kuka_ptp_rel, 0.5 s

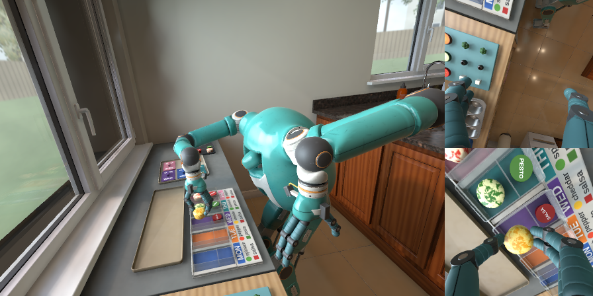R joints 100 28 -65 97 81 -97 -47, 426 54 77, -2 3 -100, -72 69 3, 43, tips 0 -32 146, 12 27 146, -12 31 147. L joints 90 143 -73 130 -66 78 -168, 252 483 192, -1 2 -100, -100 -5 1, 126, tips 0 83 141, 12 -82 142, -12 -82 142. Torso joints 410. Base. Camera 558 800 604, -30 -89 -34, -93 35 -9

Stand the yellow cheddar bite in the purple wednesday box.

R: PTP_REL {A1 -0.77, A2 -0.37, A3 -0.64, A4 -0.14, A5 -0.94, A6 0.67, A7 -0.02}
R: GRIP(28.5)
